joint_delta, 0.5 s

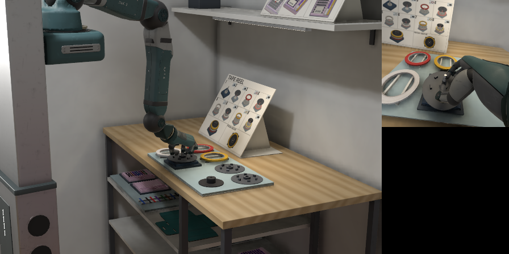R joints -13 96 91 -56 47, 541 143 49, 24 50 -83, 92 -40 2, 12, tips 18 28 107, 18 64 108, 6 45 63. Torso joints 937. Camera -561 -1610 675, 53 81 -24, 84 -54 0

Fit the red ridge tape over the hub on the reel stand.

R500405607489500505t500496500i499505499m500498510
